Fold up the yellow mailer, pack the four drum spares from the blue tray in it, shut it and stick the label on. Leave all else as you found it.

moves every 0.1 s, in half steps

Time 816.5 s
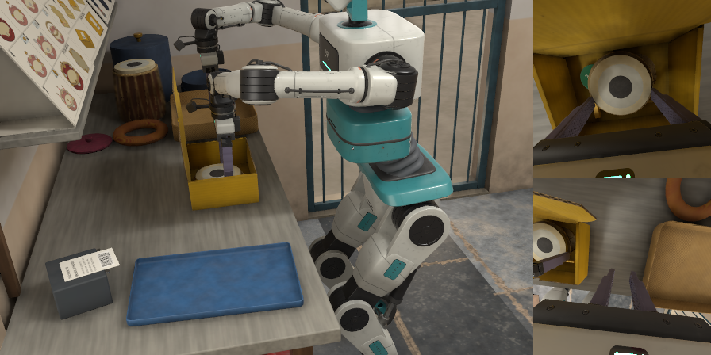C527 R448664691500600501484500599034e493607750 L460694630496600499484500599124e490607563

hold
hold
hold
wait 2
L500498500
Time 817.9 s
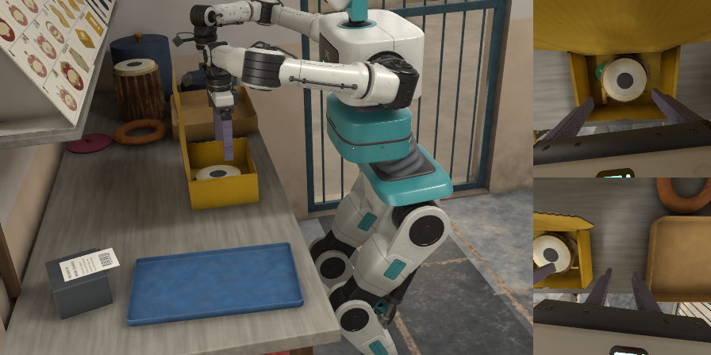C527 R448661689501600500502500600044e492605748 L460671626496600500471499596128e493595559

R498462476500556500500 L505436449501444497500e525458463
R498462476500556500500e488474479 L503442445501438497500e528458461
R500460475500556500500 L503442445501438497500
R499460473500556500500 L505442444501438497500
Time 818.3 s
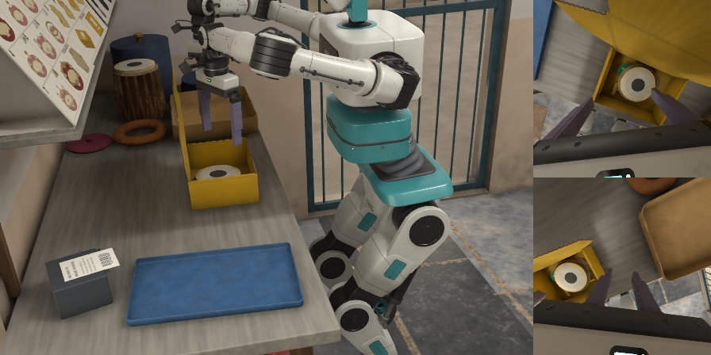C527 R448652683501600500544500590044e489600744 L461658614498600500432499573128e499587550

R498462476500556500500 L505442444501438497500
R498462476500554500500 L502442443499438498500
R497462474500554500500 L499444445500438500500
R489464472500556500500 L489450449502442499500
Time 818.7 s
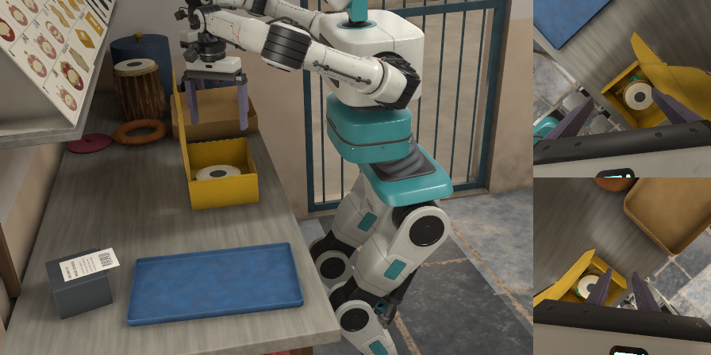C527 R447643677501600500577499563044e487595738 L461644602499600500405499533128e506580542

R478466469500554500500 L472456451501446497500
R459472464500546500500e482472453 L448466456499454498500e501486511
R439478457498540501500 L428476463500466500500e488494528
R419482451499536503500 L415482463500470500500
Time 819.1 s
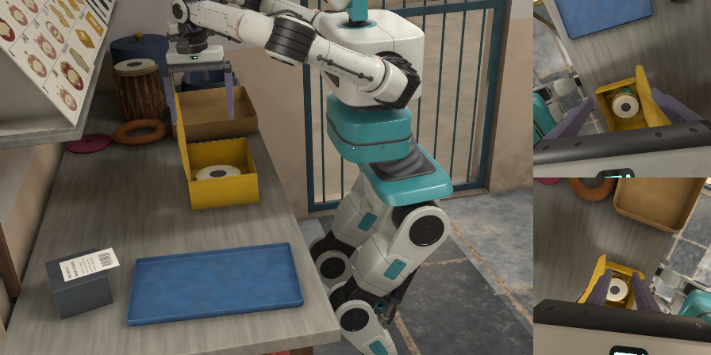C527 R438637669501600499595499531044e482590727 L451636592500600501400500497128e507578543

R418486452501530502500 L415488468498472501500
R448494470501518502500 L445494481498484501500
R482500492
R499500503499500503500 L501500502499500503500
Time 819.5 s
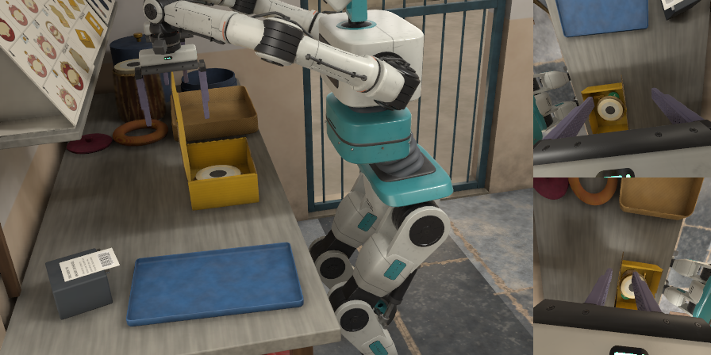C527 R427635663501600500599499516044e478588714 L439635588501600501401501484128e502580550

R501500502 L501500502
R497502499 L497504499498500501460
R498514501 L497516499500500500460
R499530503 L500530500500500500460
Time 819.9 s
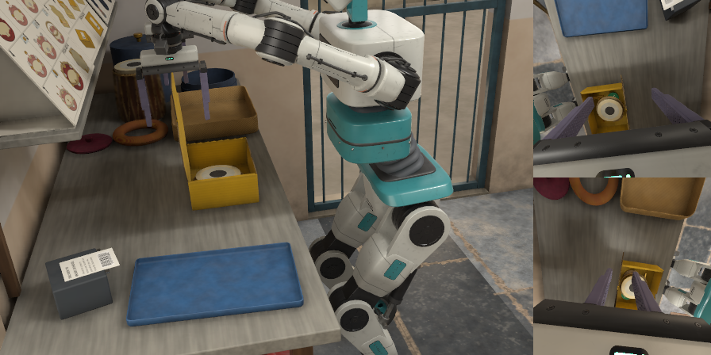C527 R427636663500600500599500516044e478589715 L439636588500600500401500484128e502581550

R498536501 L500536500
R498536501501502502500 L500536500500500500460
R500534500 L500534500500500500460
R500534500500500500500 L500534500500500500460
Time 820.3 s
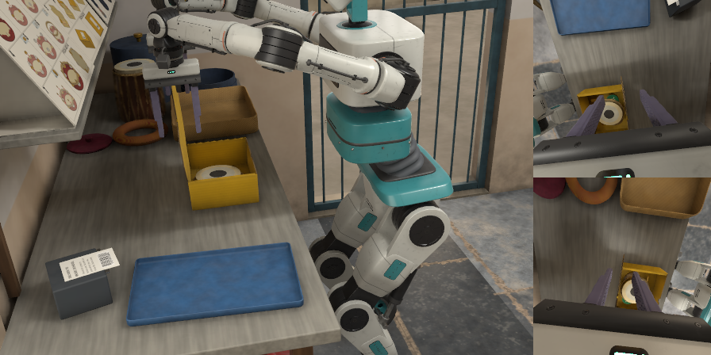C527 R427644663499600500599501515044e477593717 L439644588500600500401500484067e502584548

R500534500 L500534500500500500477
R500532500 L500530500
R500520500 L500518500
hold
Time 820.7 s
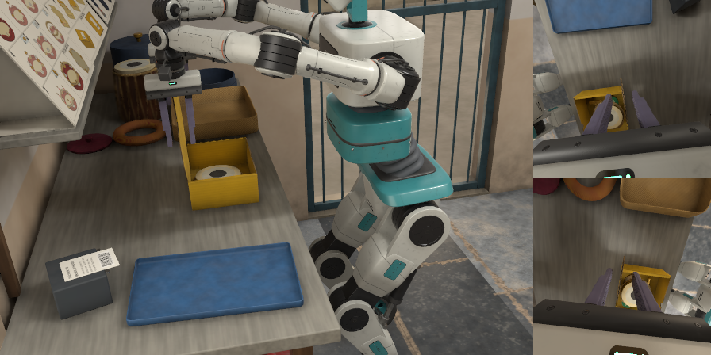C527 R427650663500600500599500516044e477596718 L439650588500600500401500484044e501586546

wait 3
R500498500500500500460 L500500500500500500460
R500500500500500500460 L500500500500500500460
R500500500500500500460 L500500500500500500460
hold
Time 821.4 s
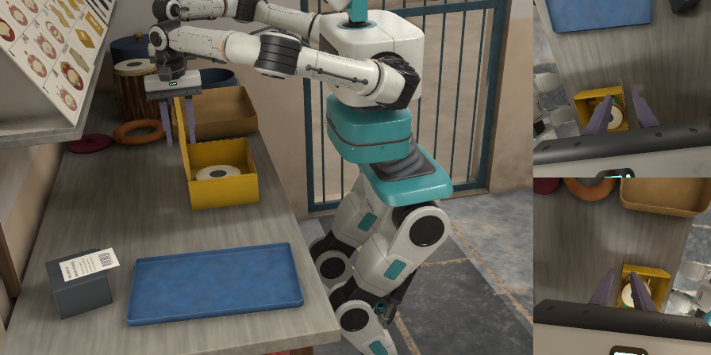C527 R427650663500600500599500516025e477596718 L439650588500600500401500484043e501586546

R500500500500500500475 L501500502500500500460
L501500502500500500479
hold
hold
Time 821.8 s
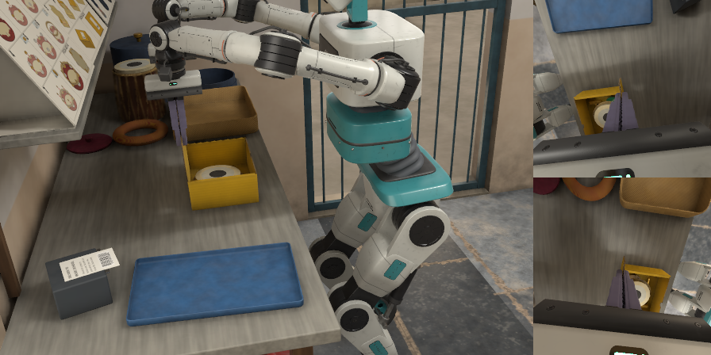C527 R427650663500600500599500516002e476596718 L439650588500600500401500484002e501586546

R500500500500504500500 L501500502500496500500
R510500501500530500500 L509500504501470502500
R519500501501558502500 L517500506501442502500e513480490
R524500498501570502500 L520500511500432500500
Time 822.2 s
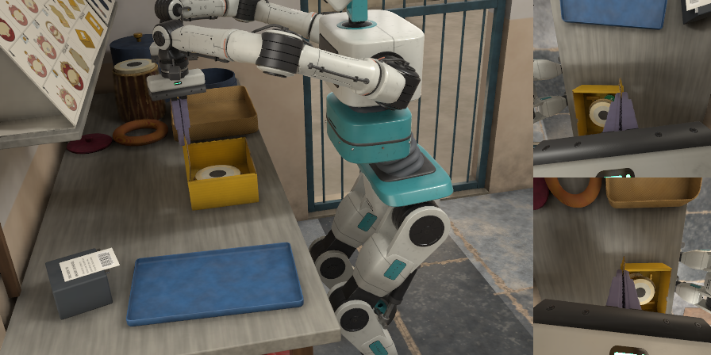C527 R429650663500600500600500493002e477595720 L441650588500600500407500462002e502584545

R522500494500572500500 L520498514500430500500
R522500490500570500500e506484503 L518498515502428499500
R521500488500570500500 L517498518502428499500
R520500486500572500500 L514498520500428500500
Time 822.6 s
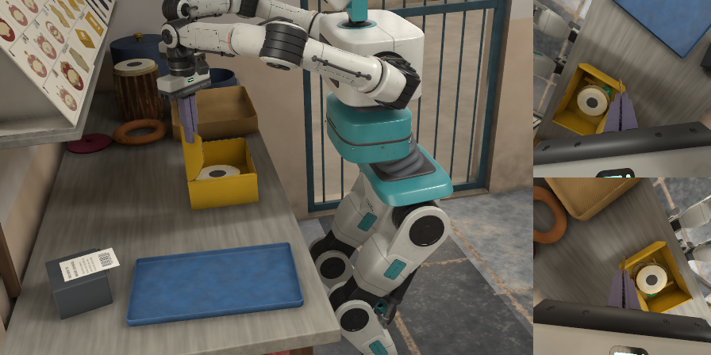C527 R434650662499600500582501443002e479592722 L445650592500600500440500420002e504580545

R518498483500572500500 L512498521500428500500
R514498480502572499500 L508498523500428500500
R511500480502572499500 L506500522500430500500e501480522
R511500480500570500500 L502500524500430500500e500482525
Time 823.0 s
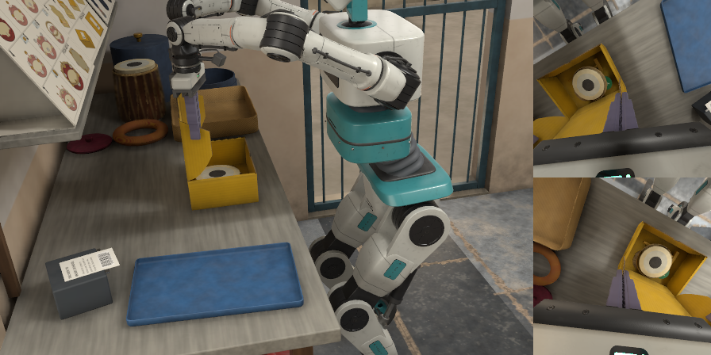C527 R437650657500600500539500408002e479590720 L447650596500600500491500400002e505577549

R507500480501566502500 L500500521501434502500e503484521
R499506478498540513500 L494506501499460514500
R492512477495512528500 L490510483495488528500
R489516476495500532500 L489516472494498533500
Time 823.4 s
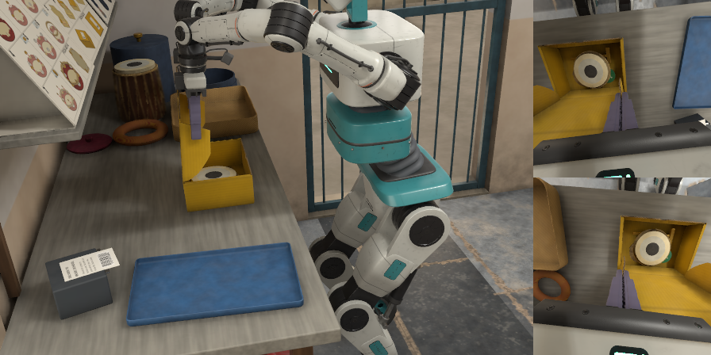C527 R437651652489599498510499400002e480589720 L446651597489599498522501402002e508572549

R486518476496500534500 L486518471494500533500
R484520477496500534500 L483520470494502533500
R484522477496500534500e504492502 L483522470494502533500
R482524476496500534500 L481524471494500533500e518494478
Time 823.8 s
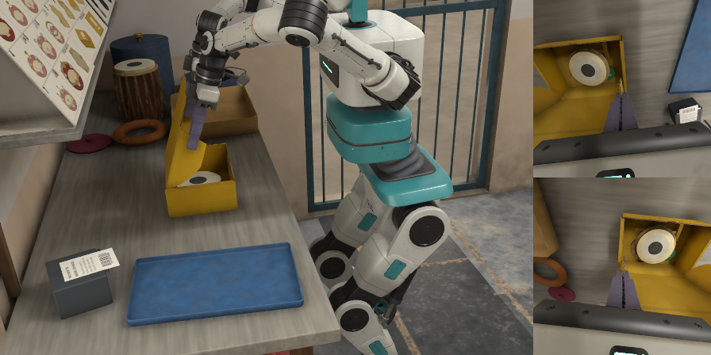C527 R434656647464593494511498401002e481588722 L443656591464593494520502402002e515568542

R482524476495500532500 L483526470494500533500e508508474
R480528477497500531500 L481528471494500531500e500520472
R480530477498500533500 L480530472494500531500e494532473
R490530487496500534500 L492532482494500533500e486540476
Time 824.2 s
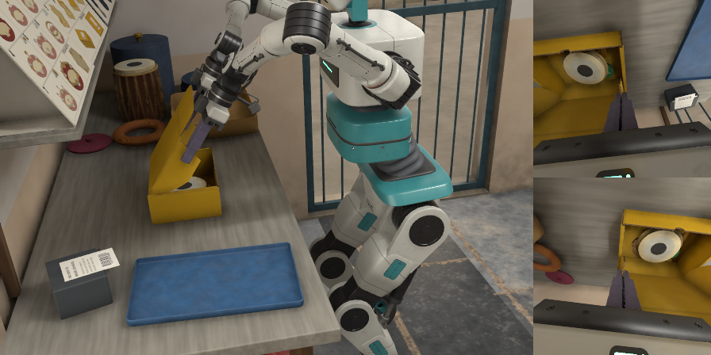C527 R430662641441580491513498401002e479590720 L439662585441580491518502402002e515572537

R502528495496500530500 L504530491494500531500e481544479
R504516500498502517500 L505516497498498517500e486530487
L502506499500498504500
R498500501500502500500
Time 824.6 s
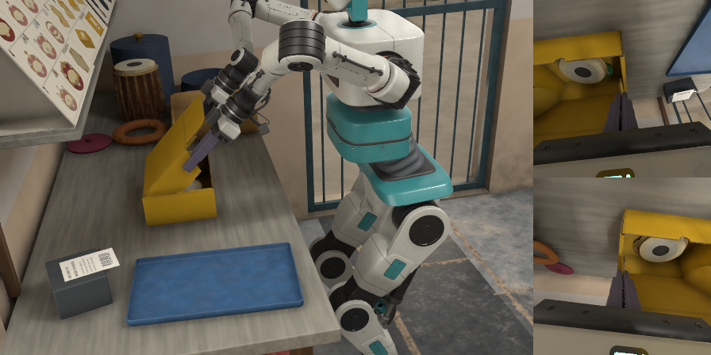C527 R431666640430571489513498401002e477592718 L439666584430571489518503402002e513578534

L500500500
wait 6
R499500503501500502514
R499498503
R499498503500502500500
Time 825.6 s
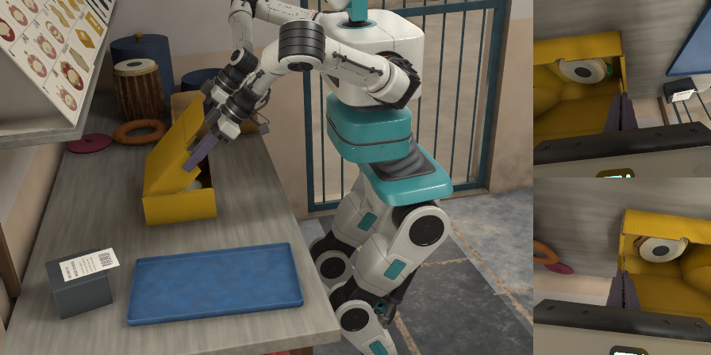C527 R431666640430571489514498401002e478592719 L439666584430571489518502402002e513578534

hold
hold
hold
hold
R502500499
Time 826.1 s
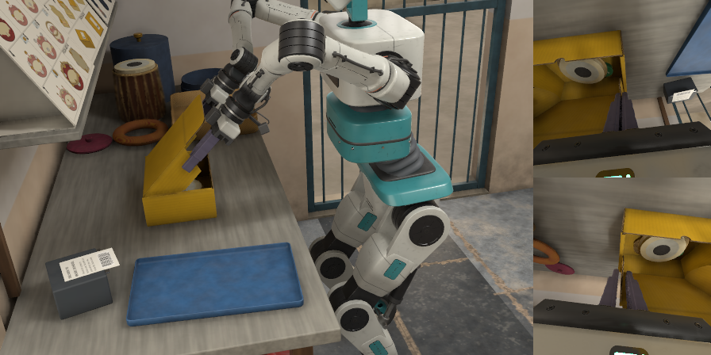C527 R430666641430571489513498401016e478592719 L439666584430571489518502402002e513578534

R503498498
R507492501
R524474505503498501500
R550450511505494502500
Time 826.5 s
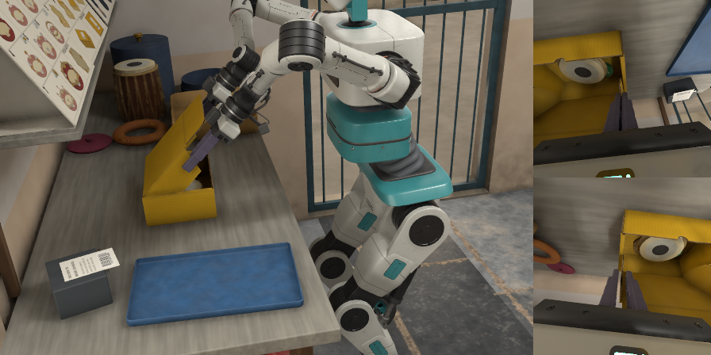C527 R433663641430571489514499401016e478591719 L439666584430571489518502402002e513578534

R548432519515484498500
R519424526528470489500
R491422528538460481500
R475422528543452478500
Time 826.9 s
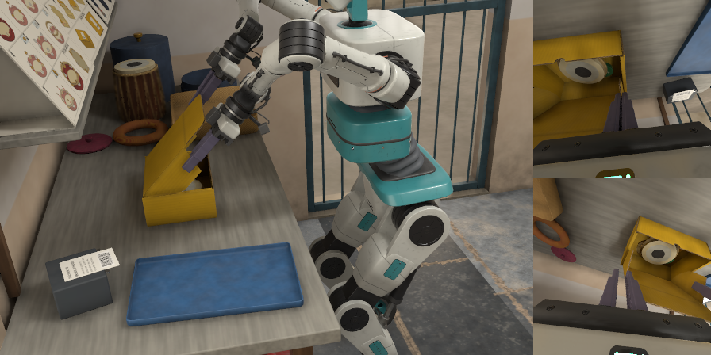C527 R438647646437577490534515407016e486581727 L439666584430571489518502402002e513578534

R474434510541446479500
R478458485538440483500e501482477
R483480466535436485500
R488492451532436487500
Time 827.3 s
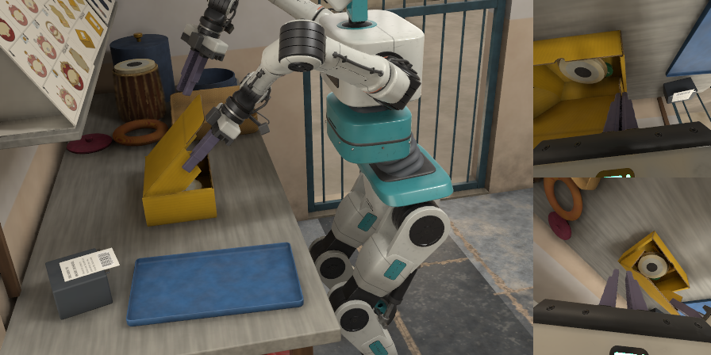C527 R433636644454588490573531439016e486577723 L439666584430571489518502402002e513579534

R490500446530434488500
R489502444531434489500
R490500446531434489500
R490498446530434488500
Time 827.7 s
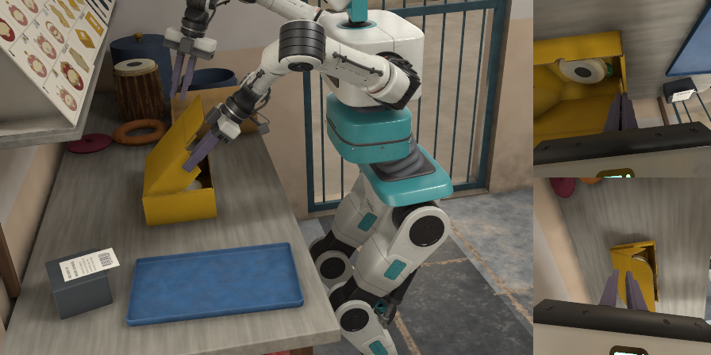C527 R431636632468595492595531490016e480579707 L439666584430571489518502402002e513579534

R492500461525450491500
R496500481511476496500
hold
hold
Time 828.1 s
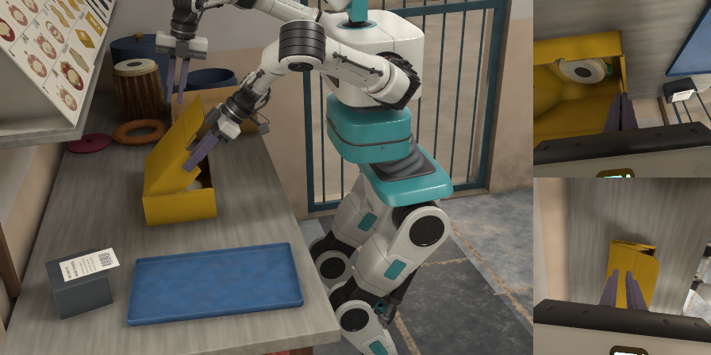C527 R430636627475597496595525516016e479580697 L439666584430571489518502402002e513579534

R498500501
R501502502498500501540 L500500500500500500514
R505506502500500500540 Le500510491
R505506502500502500540
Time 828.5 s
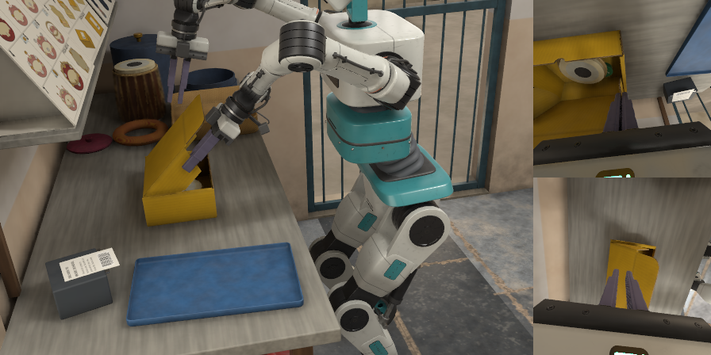C527 R430637627474597495595526516021e479581698 L439666584430571489518502402002e513579533

R504504500500500500540 Le499514489
R501502502500500500531 L503496501
R500500500 L507492501
R497498499 L525474504
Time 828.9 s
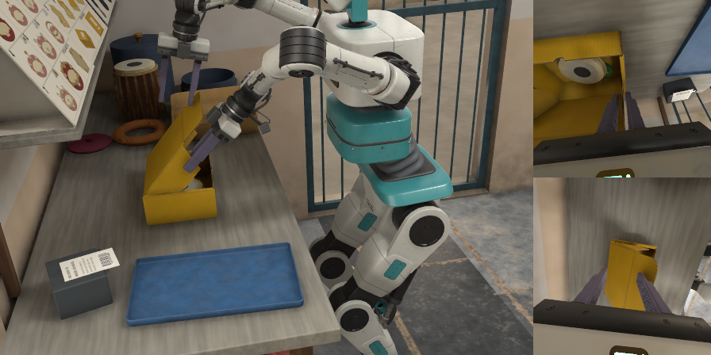C527 R431637627474597496595526515074e479581698 L440665584430571489518502402016e513581532

R493494499 L551448508
R493490499 L553464509499500503500
R495492498 L535518501497502506500
R495496498 L519560496496502509500
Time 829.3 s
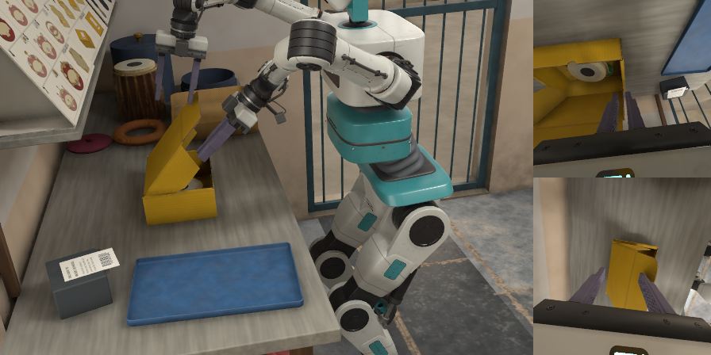C527 R429636627474597496595526515074e479580697 L450660586428569489517502402016e517578530

R495498498 L514570497494502510500e460540514
L501562497495502507500e462550510
L472550495498502504500e474558492
L466534492
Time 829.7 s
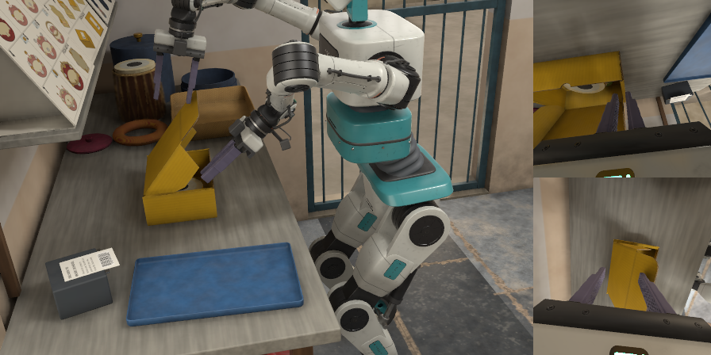C527 R429635627474597496595526515074e479580697 L449674585424564488516500401016e509590531

L482514496
hold
hold
hold
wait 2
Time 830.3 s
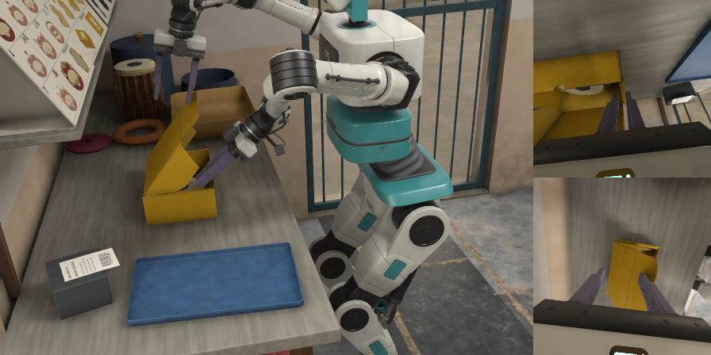C527 R429635627474597496595526515074e479580697 L446676584424564488516500401016e508592530

hold
hold
L500500500500500500484
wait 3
R502500499
hold
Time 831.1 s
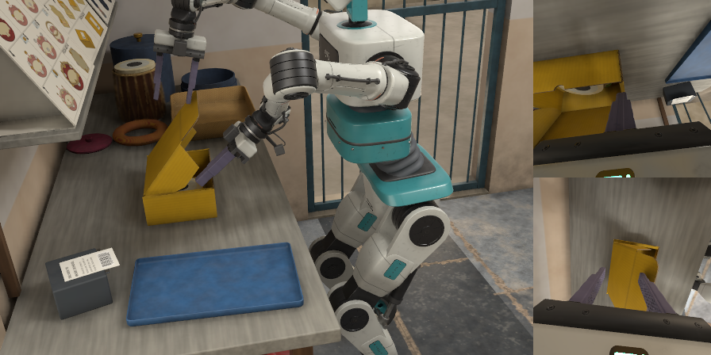C527 R429635627474597496595526515074e479580697 L446676584424564488516500401000e508592530

R504502502 L498510501
R506504506500502500500 L492530502500502500500
R513510495500504500500 L489534501500504500500
R524516470
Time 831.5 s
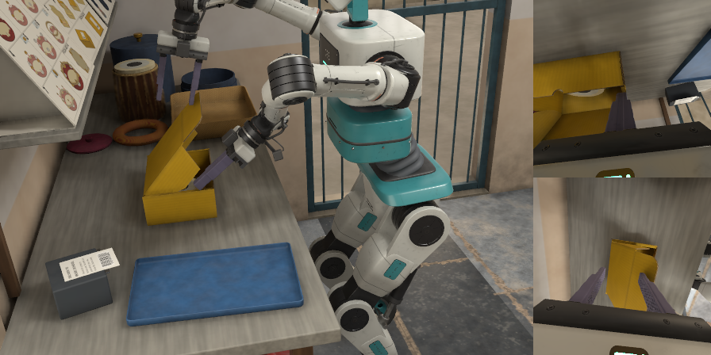C527 R431637626474596496596526513074e479580697 L445679585423563489514500401000e507594531

R531524450
R533530445
R532536459
R527544482e499504494
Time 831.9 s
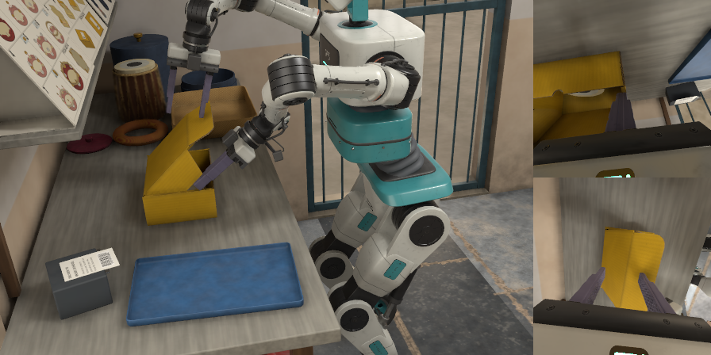C527 R439643617474596497595527514073e478581691 L445679585423563489514500401000e507595531

R522556494
R516566496 L501518497
R502566495
R483558494
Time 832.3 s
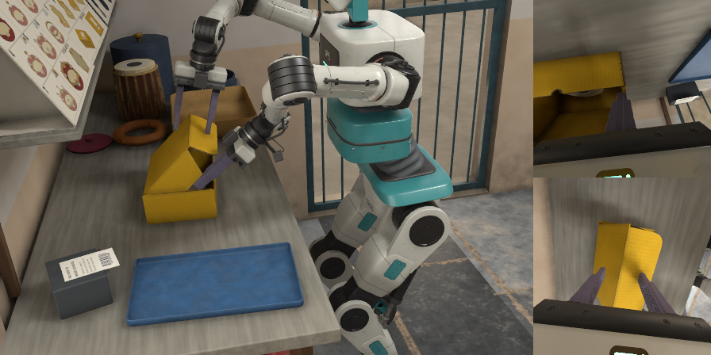C527 R441655616474597496596526514074e477584692 L445679585423563489514500401000e507595531

R467546494
R458532494
R473502497
R506462503
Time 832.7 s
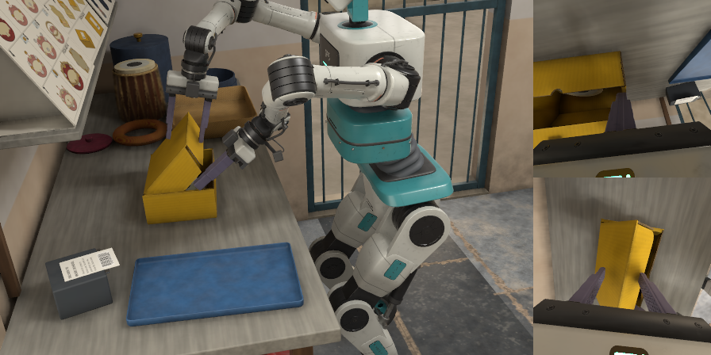C527 R436659615475597496596525514074e475588689 L445679585423563489514500401000e507595531

R524448505499500503500 L503508498
R512464505 L504492500
R499484503 L507482489
L507484475e527504466
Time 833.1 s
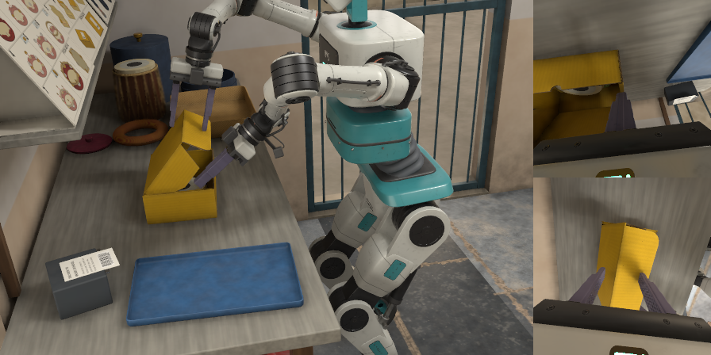C527 R439651616474597496596526513074e477584691 L446676583424564489514500401000e509593529

L505496476e523518464
L502502487e511512482
Le502502496
hold
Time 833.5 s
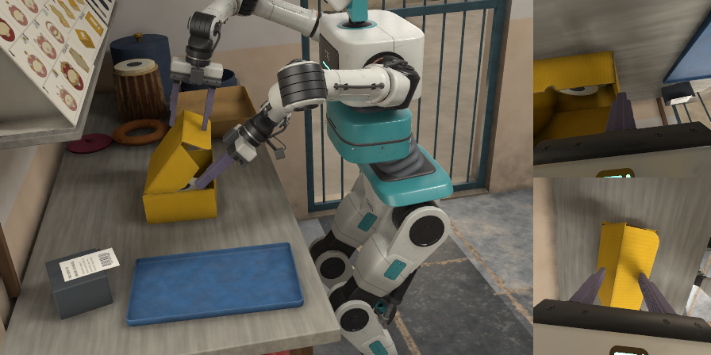C527 R439651616474597496596526513074e477584691 L446676581424564489514500401000e512596524

hold
R503504501500504500500 L495518498500504500500
R505510502500510500500 L491534500500508500500
R499534498 L495526498500506500500e502526487
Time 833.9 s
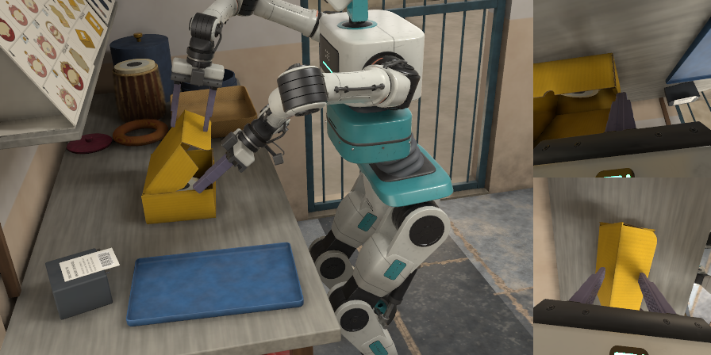C527 R440652616474597497596526509074e477584691 L445679581423563492511500401000e512598524

R489560497 L502520499501504497500
R485566497
R490556499
R497546499
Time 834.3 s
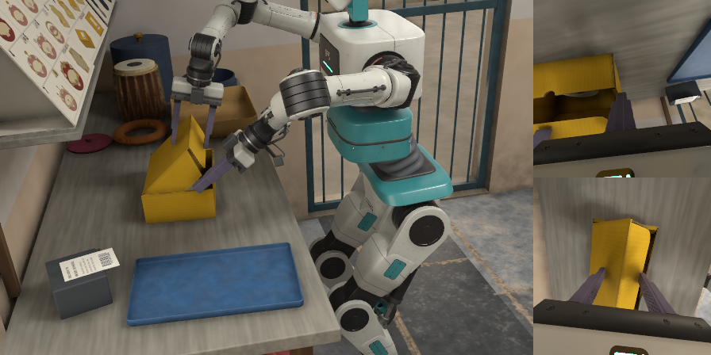C527 R438665616474597497596526509075e475590690 L445679581422562493509501400000e513600522

R503540501
R505540502
R505538502
R505534502
